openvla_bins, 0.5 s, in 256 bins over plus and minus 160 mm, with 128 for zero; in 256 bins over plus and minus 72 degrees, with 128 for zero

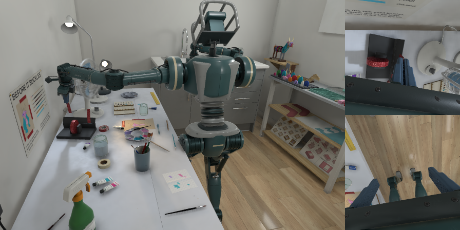R 155 -311 1700, -3 91 42, 97 -7 22, 110. L -609 -82 1275, -28 72 64, 4 -66 75, 1. Base. Camera 685, 3 -91 -42

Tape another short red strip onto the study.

128 128 128 128 128 128 255 214 90 141 117 157 147 0 128 128 128
